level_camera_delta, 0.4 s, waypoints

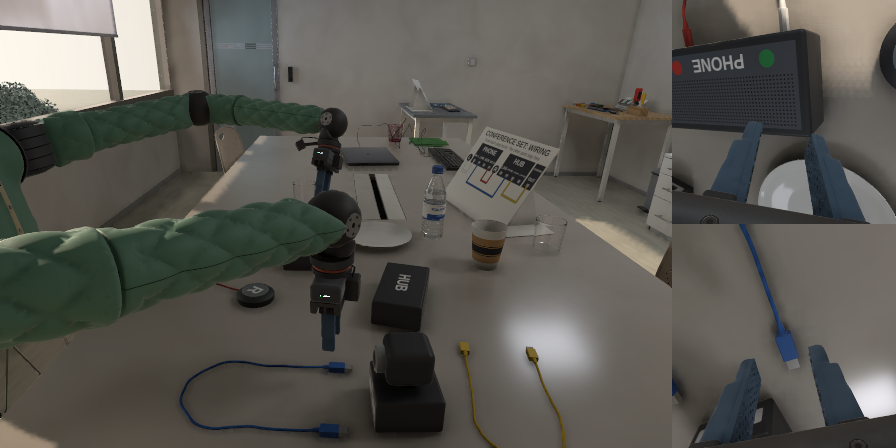R -3 444 641, 0 100 0, 18 0 98, 38. L -38 381 1240, -15 91 -39, 32 42 85, 34. Base. Camera 516, 0 36 93, 100 -1 0

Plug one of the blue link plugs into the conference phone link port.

R509561499500513500500 L500500500 B500500500
